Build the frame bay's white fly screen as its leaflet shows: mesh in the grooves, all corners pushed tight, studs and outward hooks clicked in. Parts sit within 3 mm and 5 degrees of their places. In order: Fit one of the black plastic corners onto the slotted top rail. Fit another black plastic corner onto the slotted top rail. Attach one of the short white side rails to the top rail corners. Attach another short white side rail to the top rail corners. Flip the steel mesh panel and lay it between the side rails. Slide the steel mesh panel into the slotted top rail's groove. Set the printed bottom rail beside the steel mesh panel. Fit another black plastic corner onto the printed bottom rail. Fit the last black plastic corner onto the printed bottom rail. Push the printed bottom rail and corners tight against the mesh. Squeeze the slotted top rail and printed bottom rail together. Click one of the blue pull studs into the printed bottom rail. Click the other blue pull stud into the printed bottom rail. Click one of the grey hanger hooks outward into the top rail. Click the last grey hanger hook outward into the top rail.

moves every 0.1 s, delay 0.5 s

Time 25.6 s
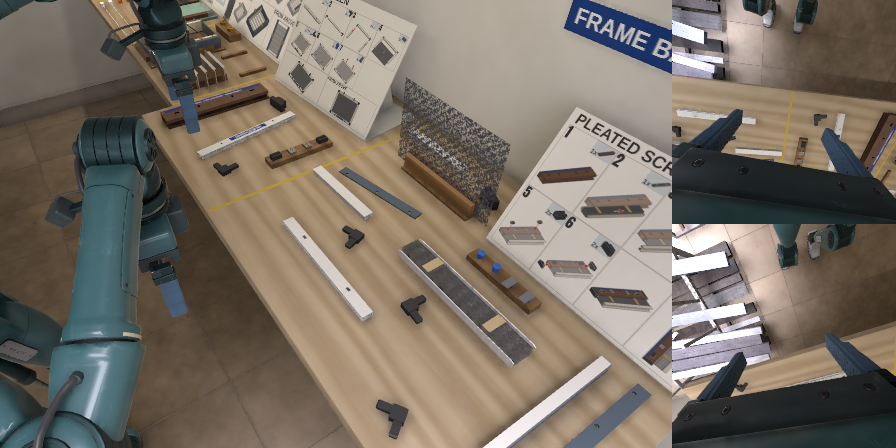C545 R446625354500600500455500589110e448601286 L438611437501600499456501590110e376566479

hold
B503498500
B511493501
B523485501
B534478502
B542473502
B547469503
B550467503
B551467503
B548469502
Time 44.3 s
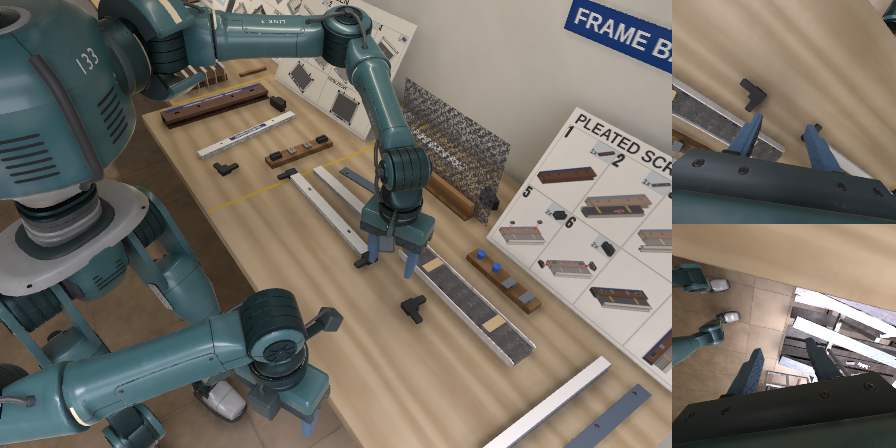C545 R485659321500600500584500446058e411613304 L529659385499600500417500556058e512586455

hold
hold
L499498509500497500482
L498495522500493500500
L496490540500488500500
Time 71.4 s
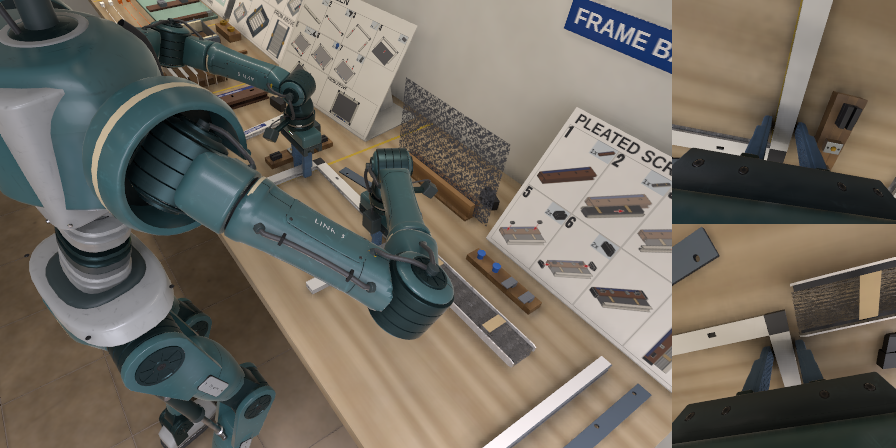C545 R528677414500600500554500416032e526614339 L486677480501600500447501585034e415610504

R512455514506486503500 L500471501
R521454522509477504500 L501478500
R527453529513470505500 L500487500
R530451533516467504500 L500494500
R531450533518466503500
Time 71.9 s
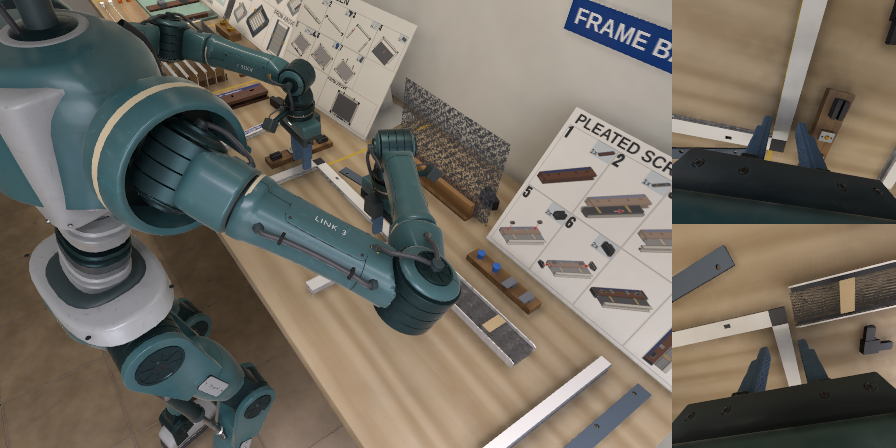C545 R529663414499600502556502417039e528608338 L486668480501600500447501585034e415605506

R531449533519466501500
R531450533520467498500
R529453531520469497500
R527459529520472496500
R526472528519475495500
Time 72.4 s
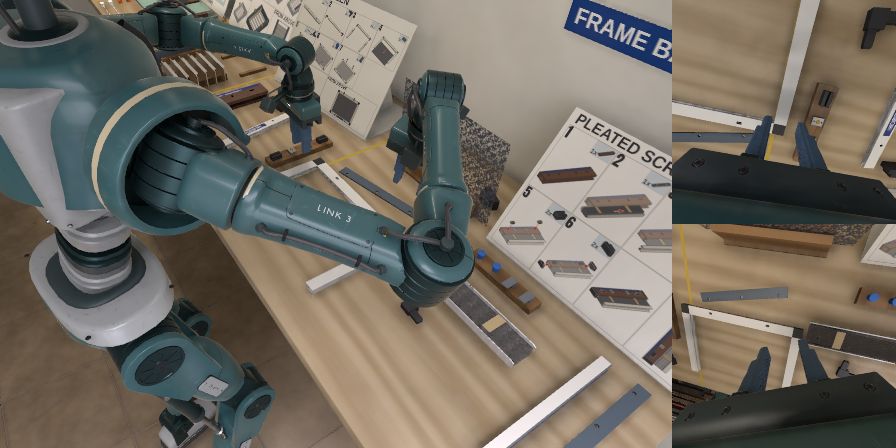C545 R542637428487597521587521456039e532602346 L486659480501600500447501585034e416602507

R525485526519477494500
R524498523518479493500
R521506520517482493500
R514514514512487494500
R508518507507492496500
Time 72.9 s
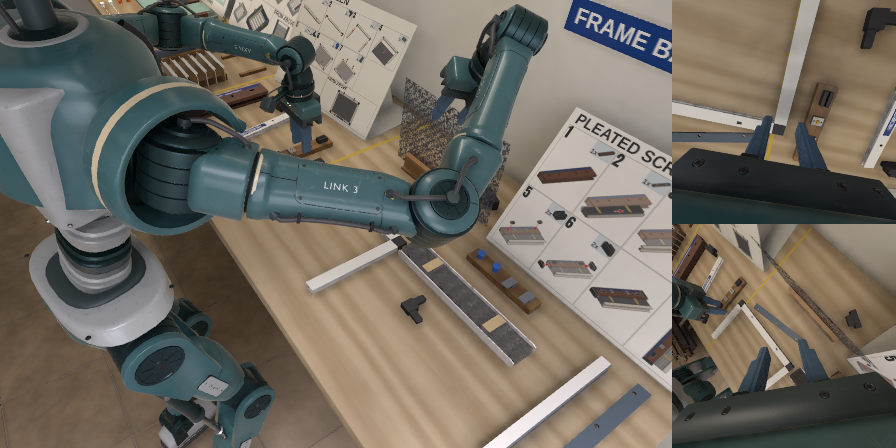C545 R558612444472585544596522519039e535595364 L486659480501600500447501585034e416602507

R504513502
R501505501501500499500
hold
hold
R501500499500500500500
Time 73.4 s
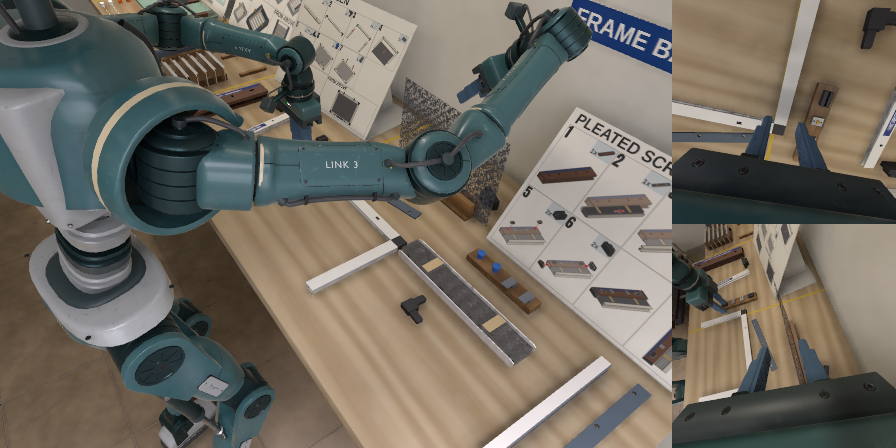C545 R568612454464575556586503552039e534594375 L486659480501600500447501585034e416602507

hold
R500500500
hold
hold
R500503500
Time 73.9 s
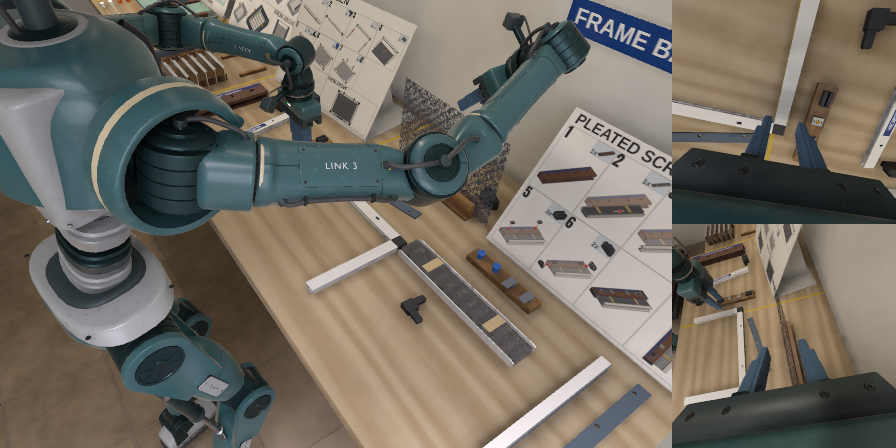C545 R568616455464574557584500554039e534595375 L486659480501600500447501585034e416602507

R499506499
R499510499501499499500
R500514499
R500516499
R500515499
R500515500500500499500
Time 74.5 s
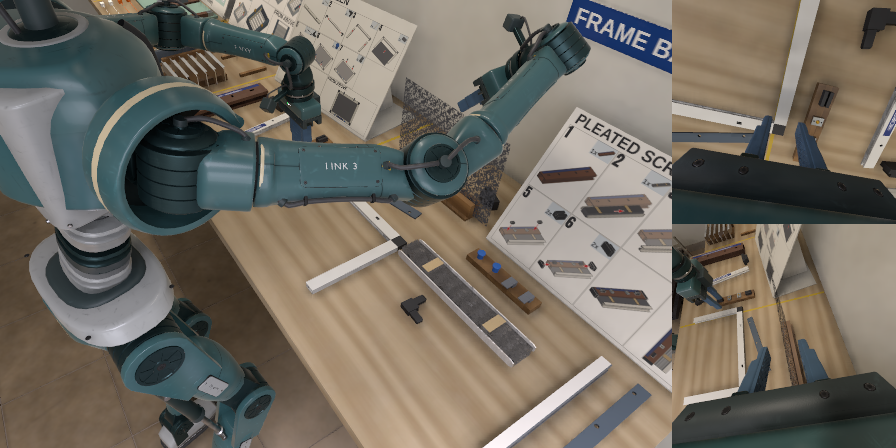C545 R568617454464574557584500554039e534596375 L486659480501600500447501585034e416602507

R500515500
R499512500
R500507500
hold
R500501500
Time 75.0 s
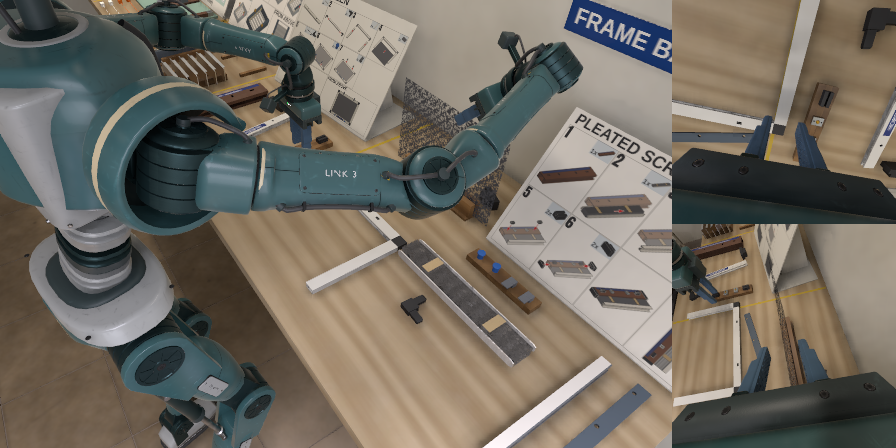C545 R568624454464574557584499555039e534599373 L486659480501600500447501585034e416602507

R500500500500500500460
hold
R500500500
hold
hold
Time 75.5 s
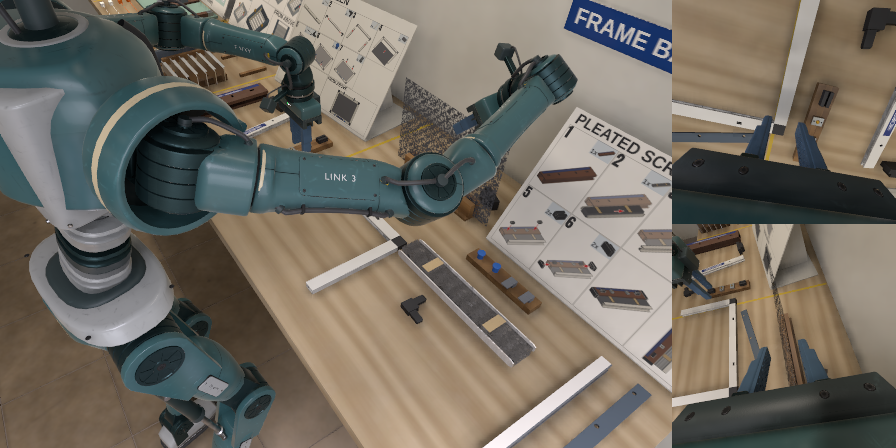C545 R568628454465574557584498555039e533601372 L486659480501600500447501585034e416602507

hold
hold
hold
hold
hold
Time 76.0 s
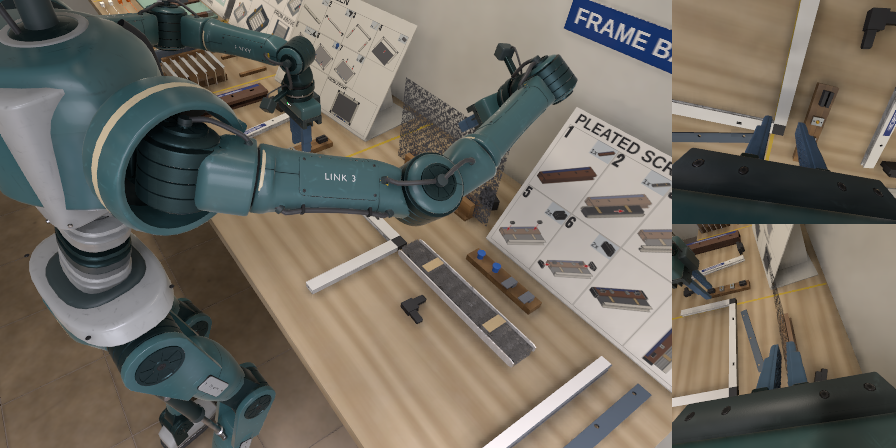C545 R568628454465574557584498554005e533601372 L486659480501600500447501585034e416602507

R500497500 L491500502500498500500
R500494500 L480499505500495500500
R499487501 L463497511500492500500
R499481501 L449496515500489501500
R500476500 L440496517499487501500
R500475500 L437495518499487500500
R499477499 L435495518500486500500
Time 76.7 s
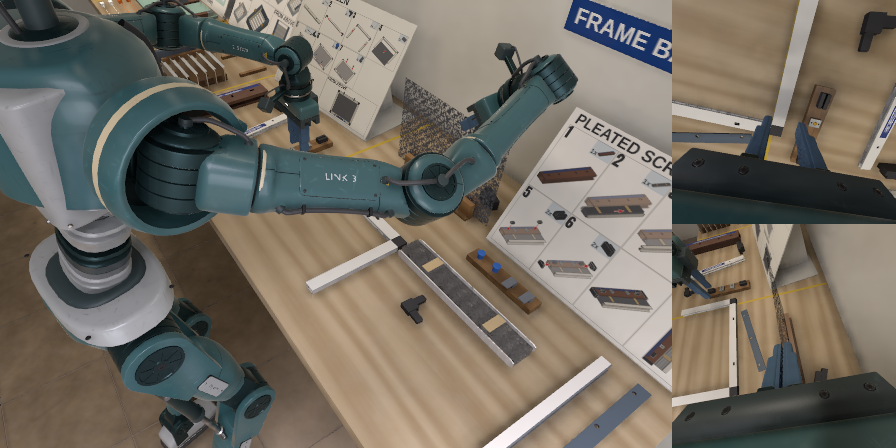C545 R568627454464574557584498555001e533601372 L482659481501600500444501583034e412602509

R496482498 L435496518500486501500
R492489495 L435496518500486501500
R486494491 L435495518499486501500
R479498486 L435495518499486501500
R474499483501500501500 L436495517500486501500
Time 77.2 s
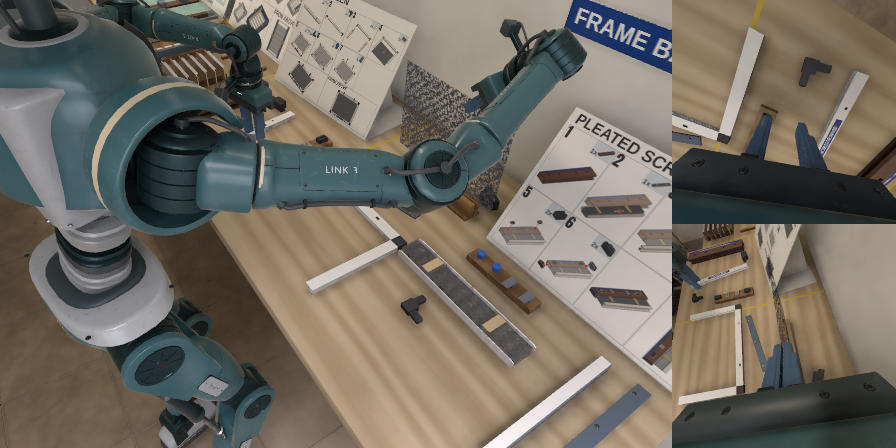C545 R568616454465574557584498555001e534596373 L451657491501600500427501568034e381600518

R474500483 L438496517500487501500
R477500485 L443496516500488501500
R483500490 L457497512500491501500
R490499493 L473498507500494501500
L488499503
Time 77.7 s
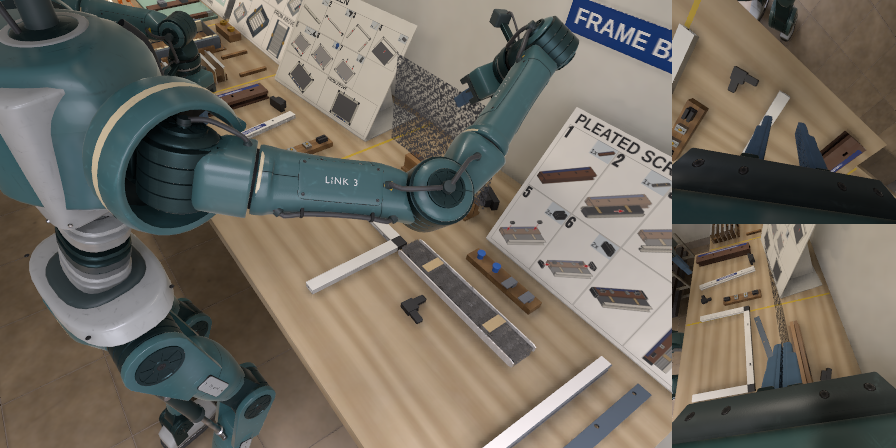C545 R559613448465574557584498554001e535600362 L417654502501600500412501547034e343591511

L496500501
hold
hold
hold
R500500500 B496504496
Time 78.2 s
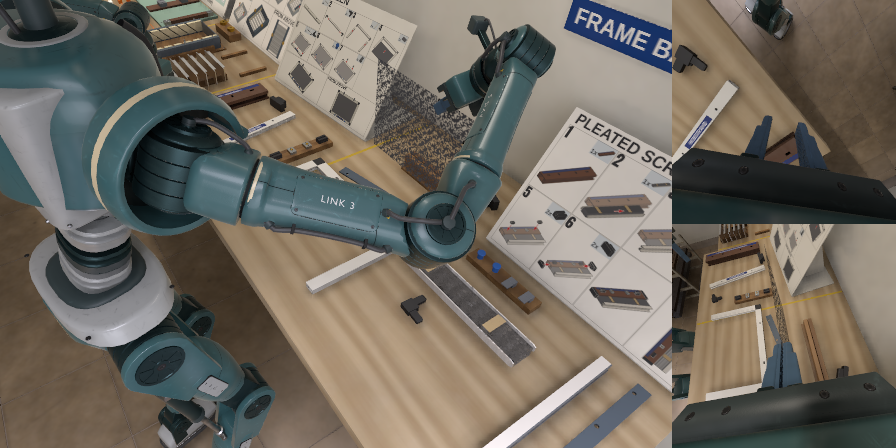C545 R551613443465574557584498554001e534602354 L398653507500600500406500533034e325582499

B489510490
B482517484
B476523479
B470529473
B466533469
B465535468
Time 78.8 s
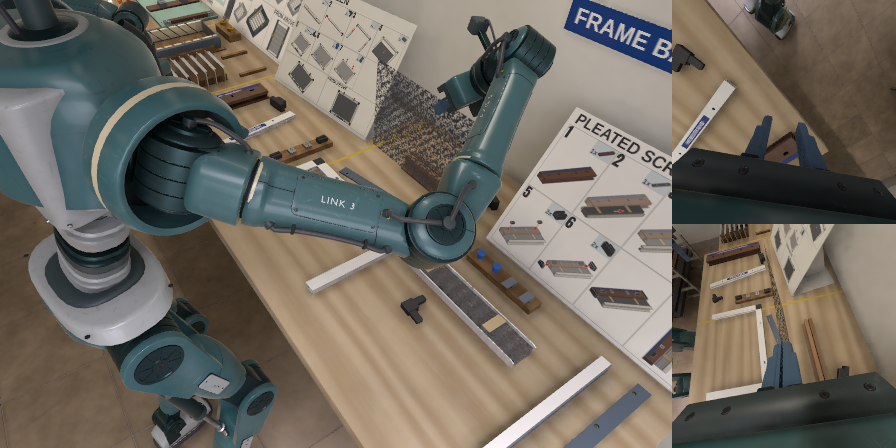C545 R551613442465574558584498554001e530602352 L397653508499600500406499534034e324582500

B465535468
B466534469
B468531471
B473526475
B478521480
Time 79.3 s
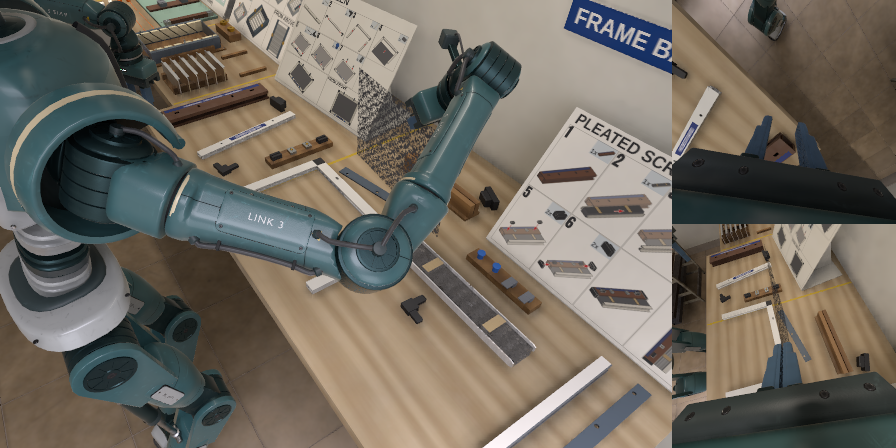C545 R533613429470574561589498546001e503602341 L387653508499600500410500543034e312582508

B485514486
B492507493
hold
hold
hold
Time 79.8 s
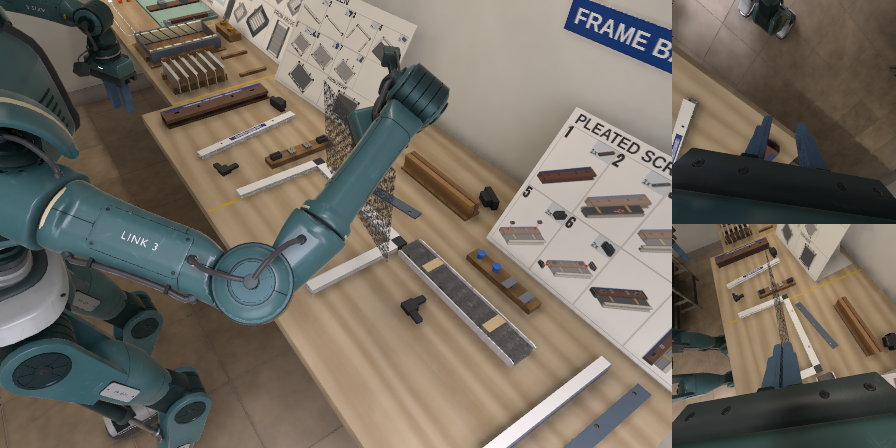C545 R513612416477574564593498536001e475602332 L375653511500600500415500552034e302582518

hold
hold
R500500499502499496500
R500500499503499491500
R497501499506497485500
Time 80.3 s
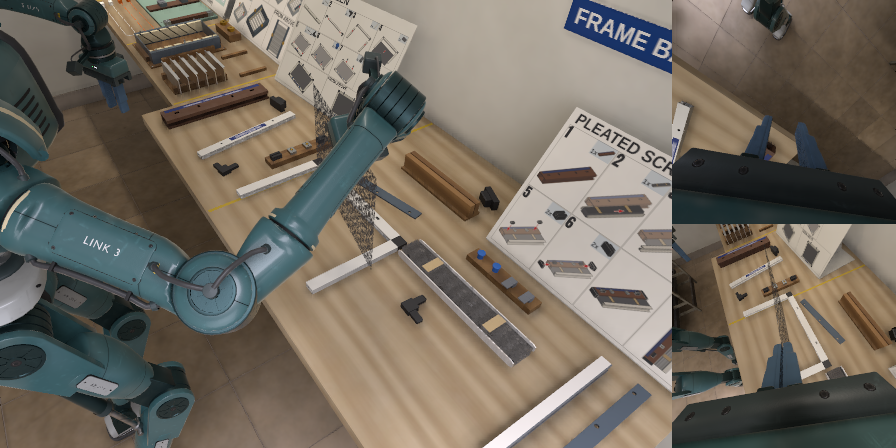C545 R510613414478574564594498534001e472602331 L374653511499600500416500554034e301582519

R493503499508495479500
R486508500510492474500
R478513501511490473500
R471518502511490475500
R468521502511490477500
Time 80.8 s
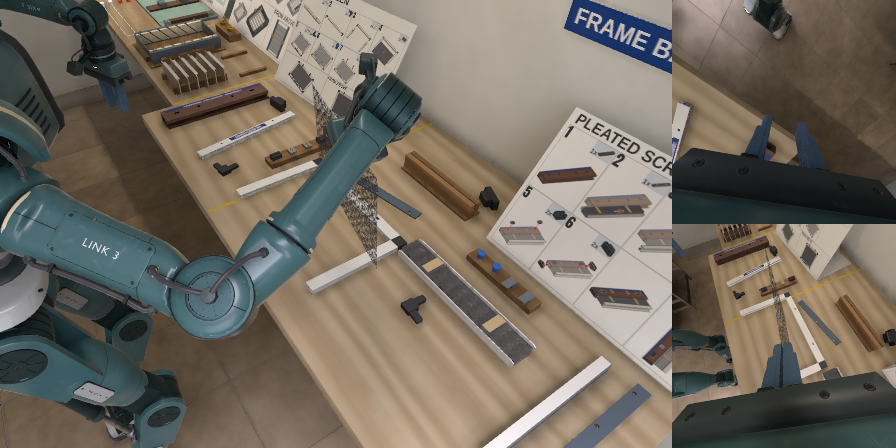C545 R509613414484574566593488535001e470603326 L374653511499600500416500554034e301582519

R466522501512491480500
R465522500512492483500
R466521498512494485500
R467521497512496486500
R469521495512498487500
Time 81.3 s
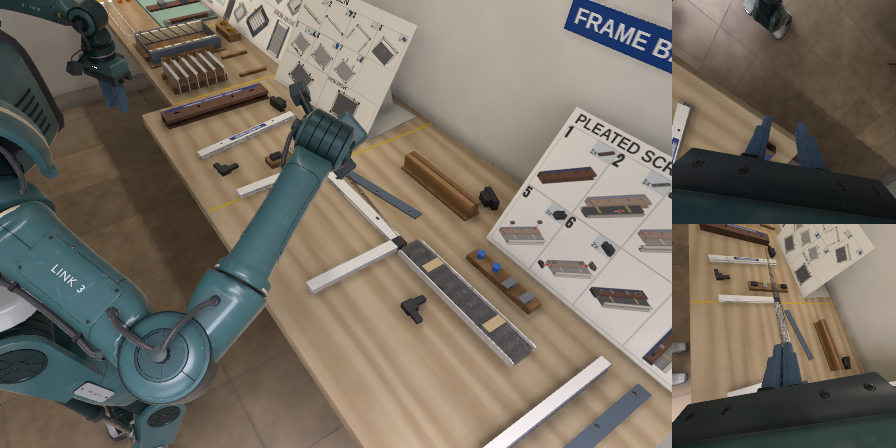C545 R498620415506563578570442541001e458606307 L374653511499600500416500554034e301582519

R471520493512499488500
R473520491511501489500
R475522488510503489500
R475524485509504489500e492501494
R473526483509504489500e492508497
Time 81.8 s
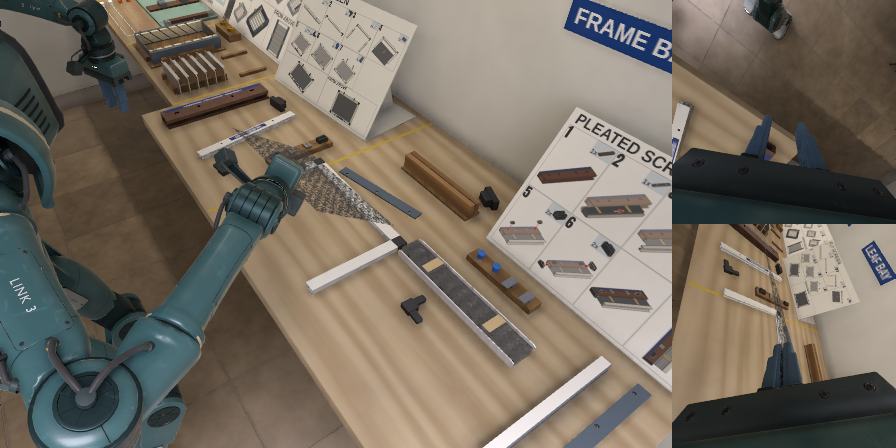C545 R480632414514541590543416532001e446600294 L374653511500600500416500554034e301582519

R470529480508503489500
R466531478507502489500
R460531477506501490500
R457530477505500491500
R458527478504498493500
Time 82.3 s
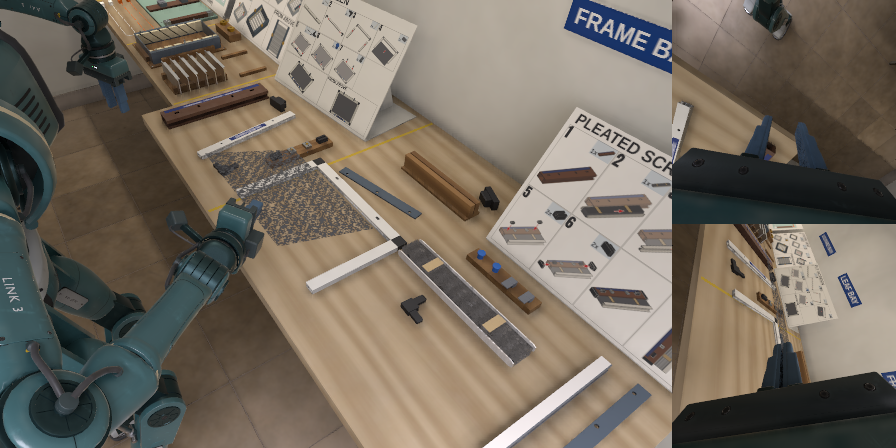C545 R466644408525520595524404514001e441599290 L374653511499600500416500554034e301582519

R462523481503497494500
R471522486502498496500
R479522490
R486520493501499500500
R491517494
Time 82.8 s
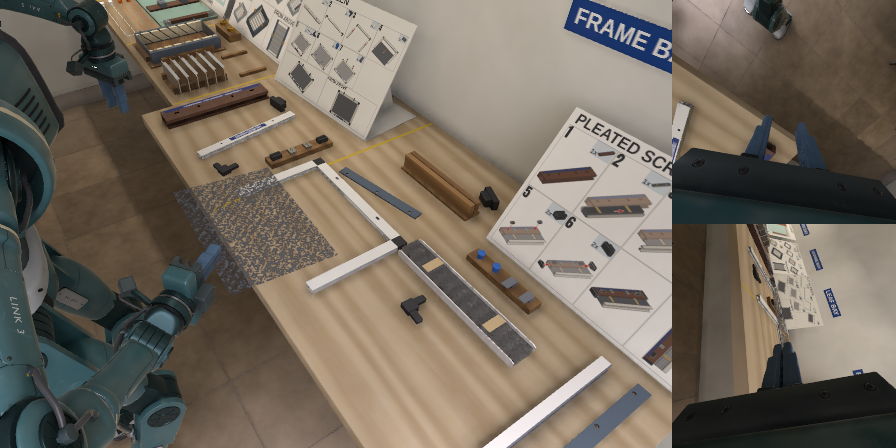C545 R446661397530504595505400502001e432609289 L374653511500600500416500554034e301582519

R495513496
R497508498
Re501503502
R500501500500500499500
hold
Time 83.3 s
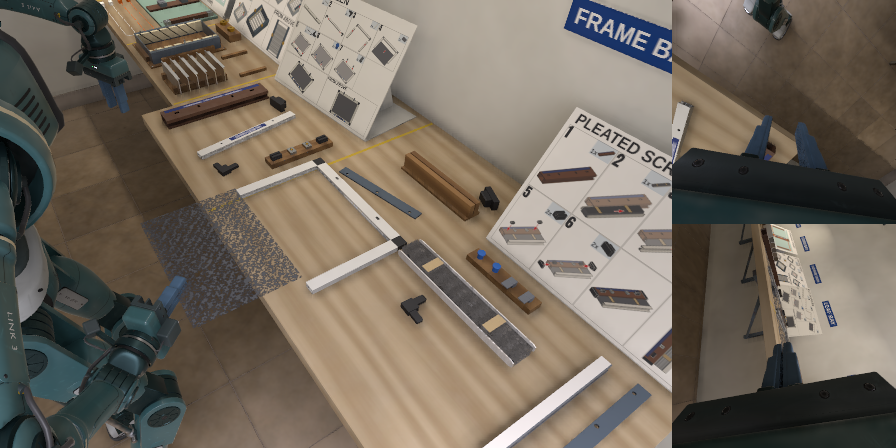C545 R434671391528500596501400500001e426615289 L374653511500600500416500554034e301582519

hold
hold
hold
hold
R501500500501501500500
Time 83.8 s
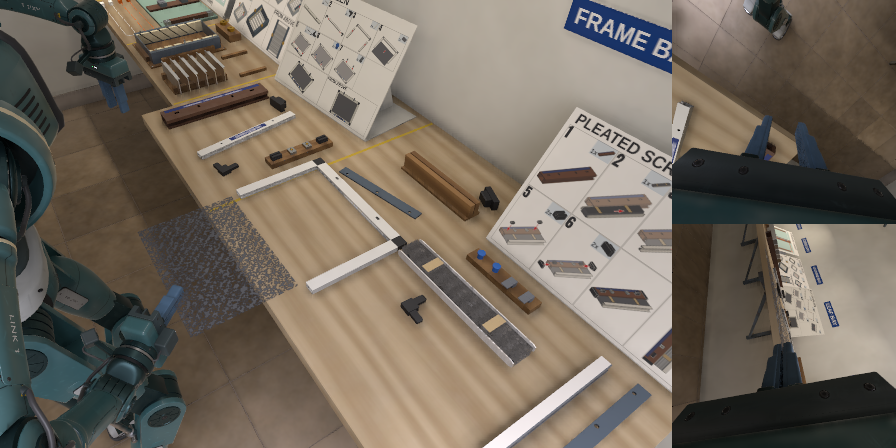C545 R432676390528500596500400500001e426617290 L374653511499600500416500554034e301582519

R503500500
R505501500
R507501500501500499500
R506501500
R504501501
R501501500501500500500
R500500500
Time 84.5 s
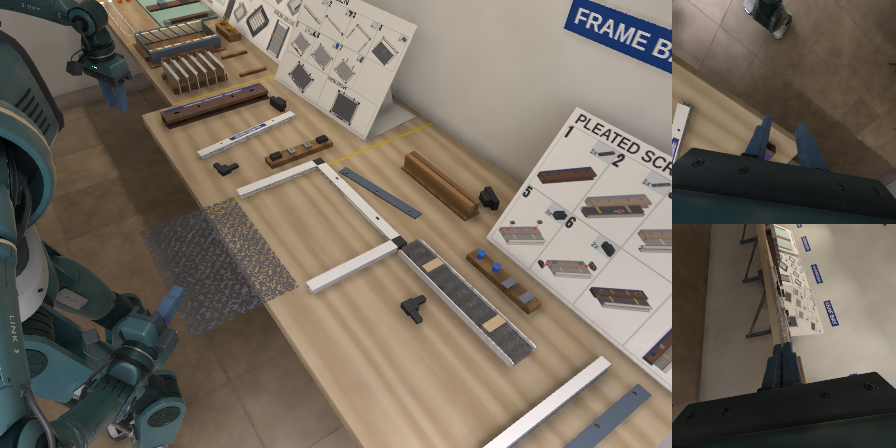C545 R433676390529500596500400500001e425618290 L374653511500600500416500554034e301582519

hold
hold
hold
hold
hold
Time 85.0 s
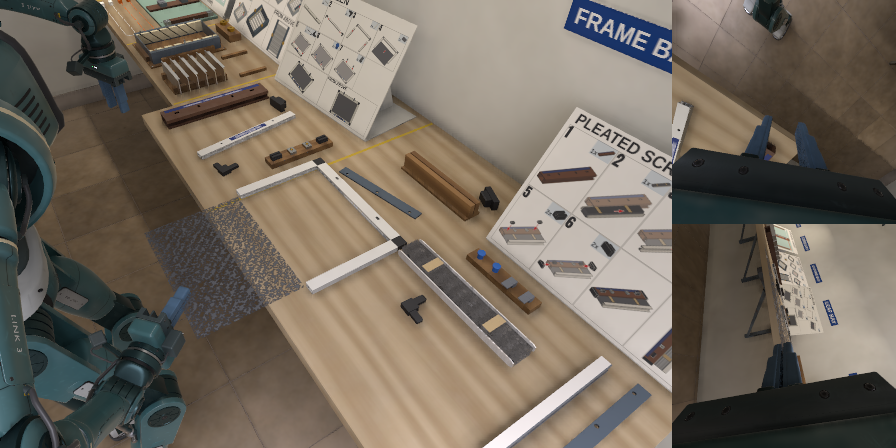C545 R435676390529499596500400499001e426618291 L374653511499600500416500554034e301582519

hold
R501500501
R503500502
R503500502
R503500501
R502500501500500500500
R502500502
R502500502
R503500502
R503501502
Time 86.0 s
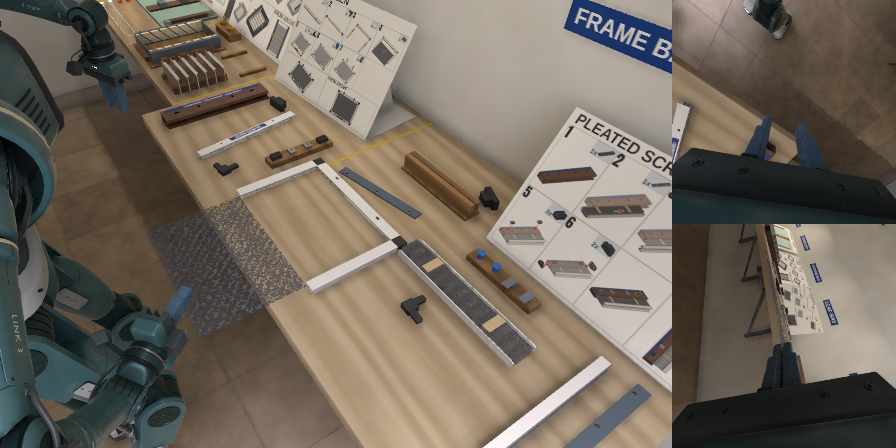C545 R436677390529499596500400499001e426619291 L374653511499600500416500554034e301582519

R502501502
R502500502
R505500503
R507500505
R509500505
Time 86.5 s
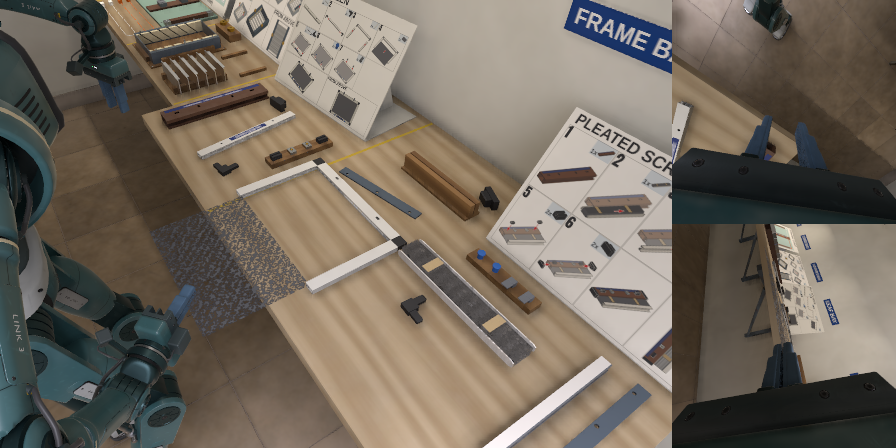C545 R437677391529499596500400499001e426619291 L374653511499600500416500554034e301582519

R509500505
R507500504
R504500503
hold
hold
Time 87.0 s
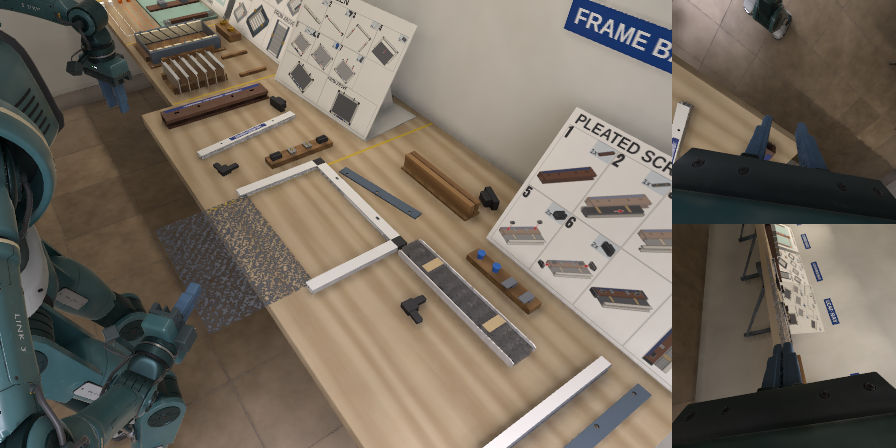C545 R440677393529499596500400499001e427620292 L374653511499600500416500554034e301582519

hold
R503500502
R506500504
R511500507
R515500510
R518500512
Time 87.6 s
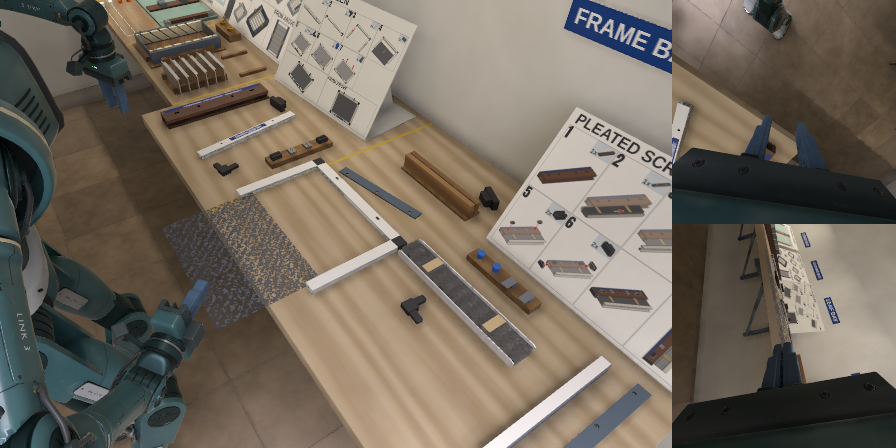C545 R442677394529499596500400499001e428621293 L374653511499600500416500554034e301582519

R519500512
R519500512
R518500511
R513500509
R509500506
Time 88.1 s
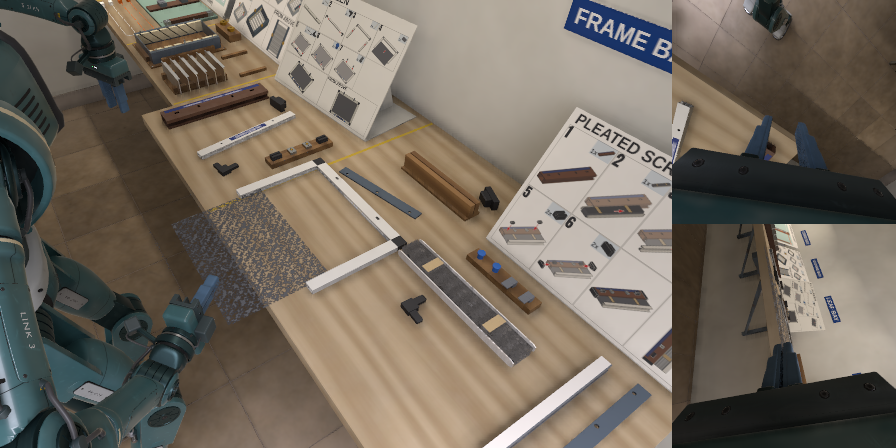C545 R449677398528499596500400499001e430622295 L374653511499600500416500554034e301582519

hold
hold
hold
R500501500500500500523
hold
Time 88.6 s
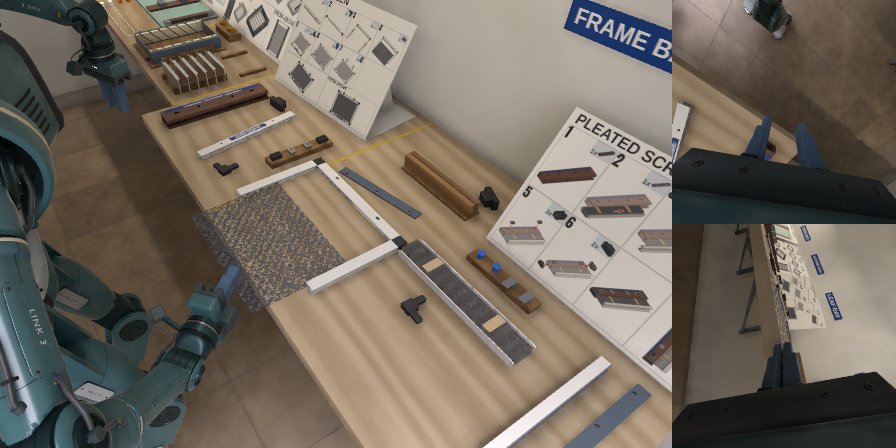C545 R457677403528499596500400499001e432625298 L374653511500600500416500554034e301582519

R500500500
hold
hold
hold
R498500499
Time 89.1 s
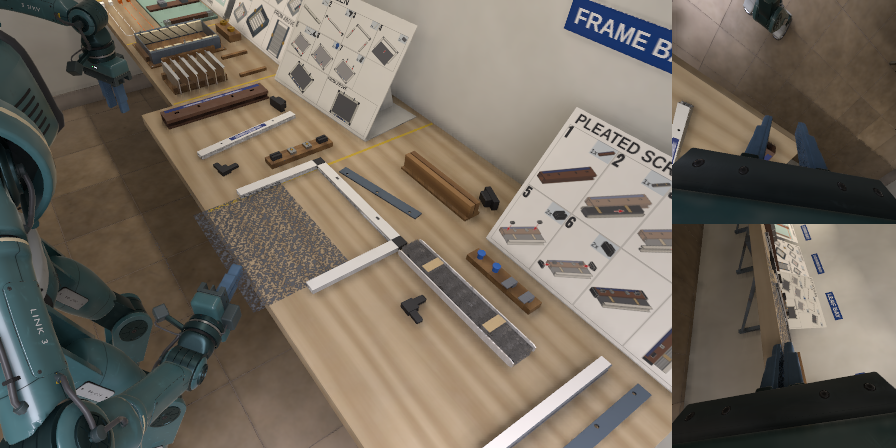C545 R457677403529499596500400499012e432625298 L374653511499600500416500554034e301582519

R494500496
R487500492
R481500487
R480498487
R484494490
R489486493
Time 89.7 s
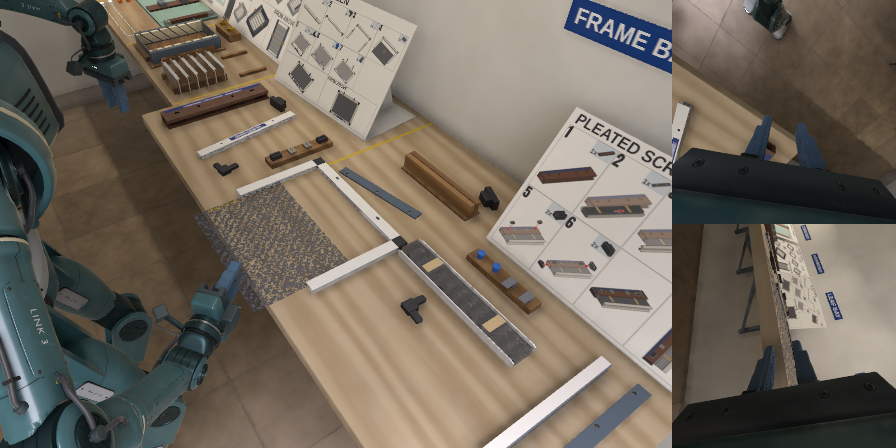C545 R457677403529499596500400499024e432625297 L374653511499600500416500554034e301582519

R493475495
R495473497
R496478498500500500500
R497484502500499503540
R499488509501497507540
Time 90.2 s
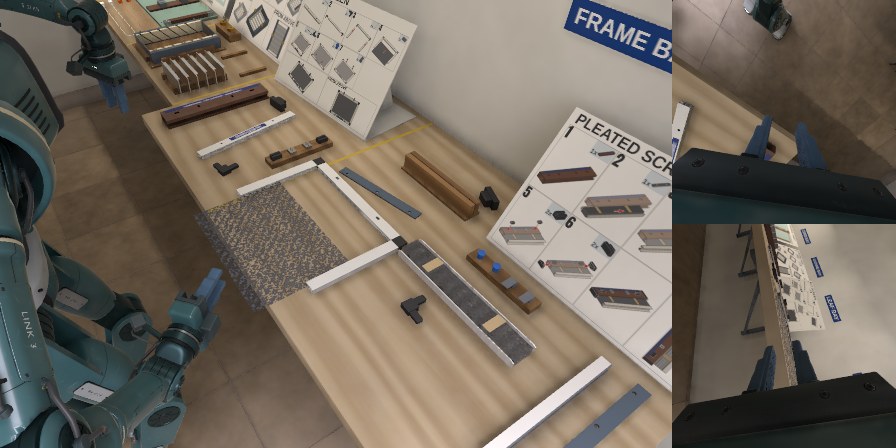C545 R448675398529499596500400499024e430620293 L374653511499600500416500554034e301582519

R498485519500493515540
R493478530499488525540
R488474535496486534540
R483475534490487540540
R479479528484489543540
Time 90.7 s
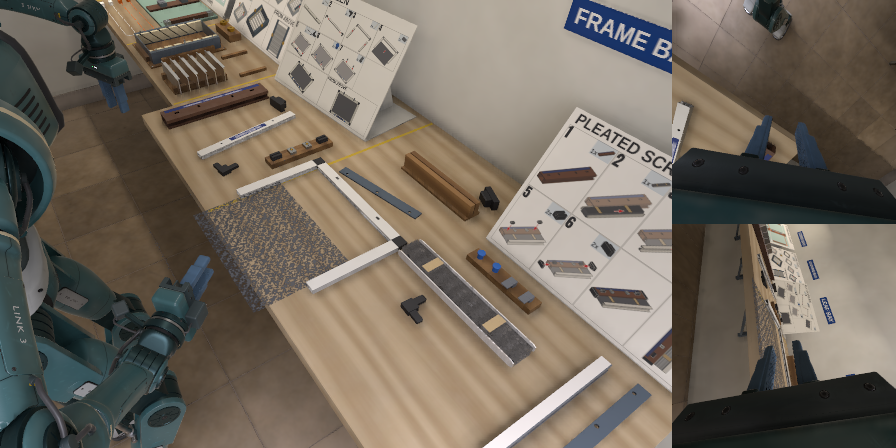C545 R445664397527500596503400499029e432612290 L374653511499600500416500554034e301582519

R478487520479493543540
R481495512477498539500
R485500505478502532500e497513504
R488504501479505527500e496516505
R492508499476509525500e498520509
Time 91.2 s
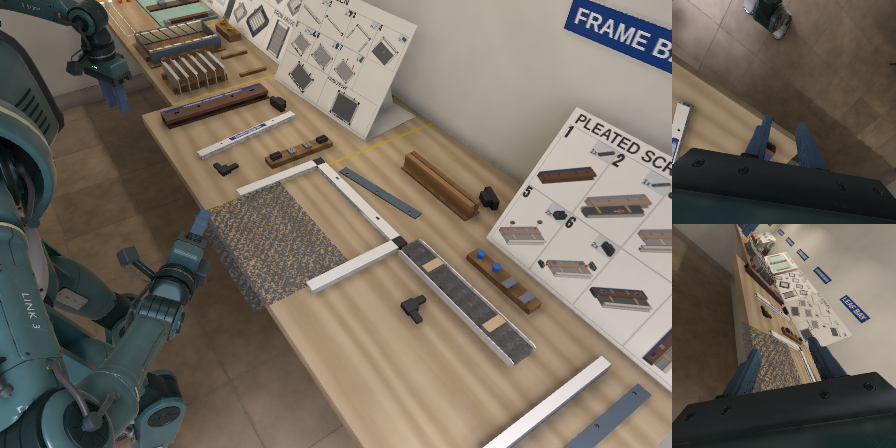C545 R440652414502516599556418512074e442607294 L374653511499600500416500554034e301582519

R495513496471513527500e500524514
R498517492467519528500e502527519
R502520489465524525500e505529525
R507521488464528520500e507529530
R511520487465530516500e508528535
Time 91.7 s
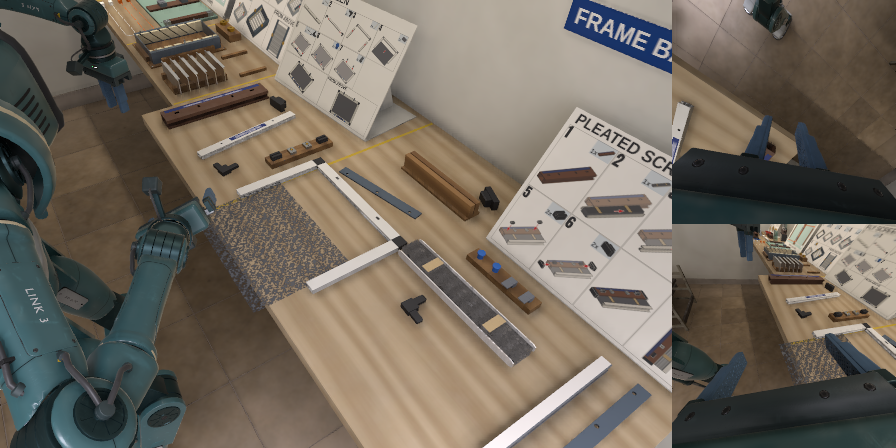C545 R431650418483544588591472532109e443611296 L374653511500600500416500554034e301582519

R514519487466533511500e511523539
R517517487466536506500e514520543
R519513489468535501500e512517545
R518508491473532497500e514509542
R515504494479525495500e517498533
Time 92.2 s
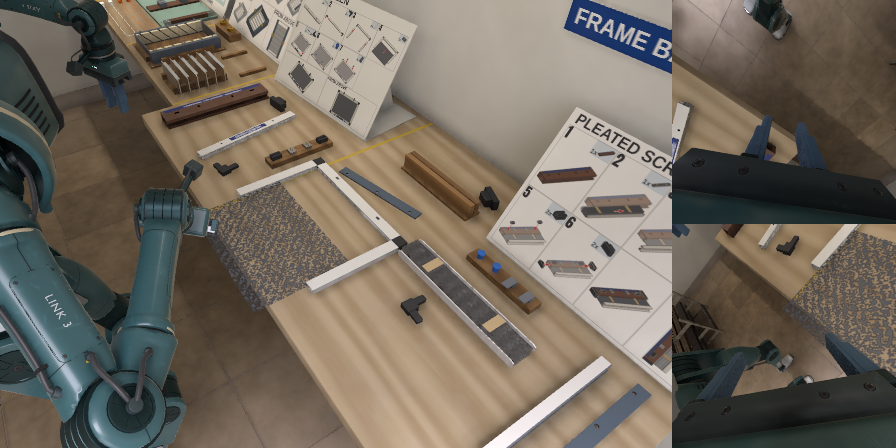C545 R431659414481579558596528494109e445625307 L374653511500600500416500554034e301582519

R511502496486517496500e516492522
R506501498493509497500e511493512
Re505497505
R500500500500501500500
hold
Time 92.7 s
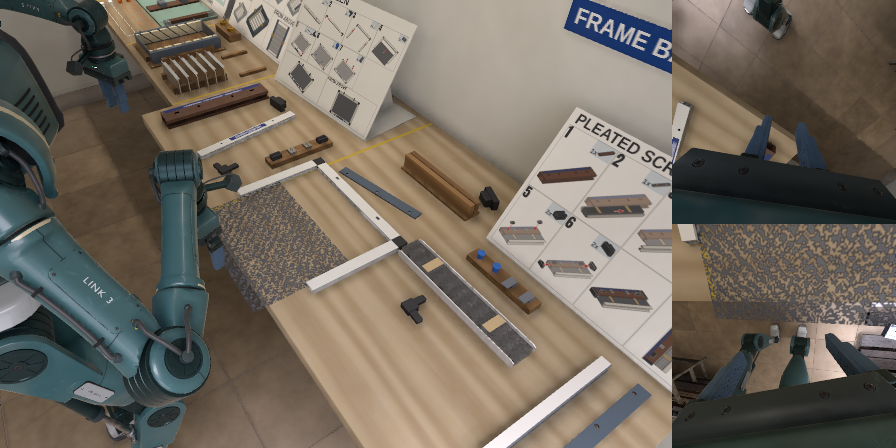C545 R440667408494599514567514427109e452634329 L374653511500600500416500554034e301582519

R500501500500500500500
hold
hold
hold
R500503500e501498499
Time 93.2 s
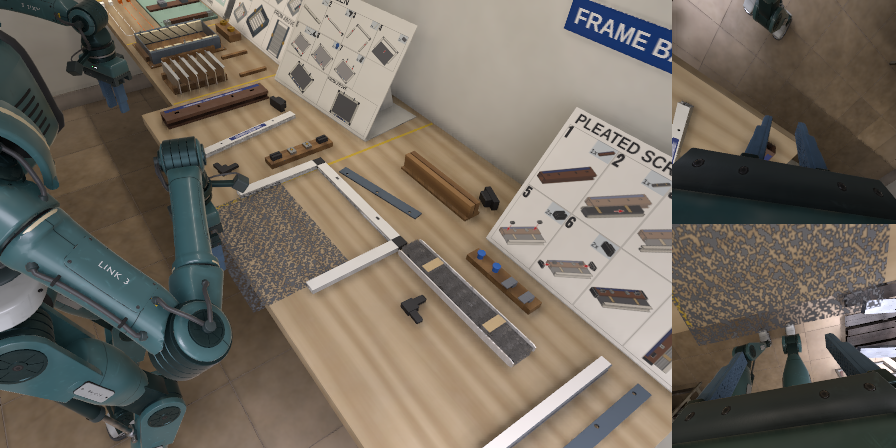C545 R443667407499600501553501415109e457632335 L374653511499600500416500554034e301582519

R499508500e503496498
R500516500e503495497
R500521500499500500500e501498496
R500520499e497501497
R500516500
R501509500
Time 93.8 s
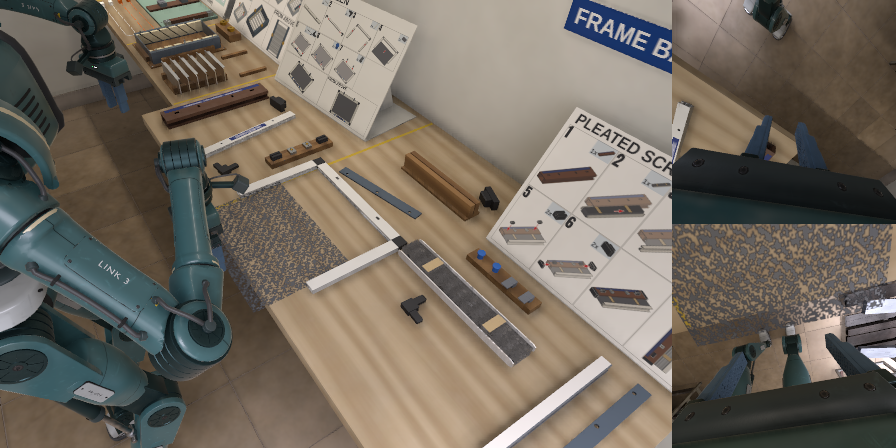C545 R443669407499600501553501415109e457631334 L374653511500600500416500554034e301582519

R501503501
R504500503
R507499506
R510499507
R511499507
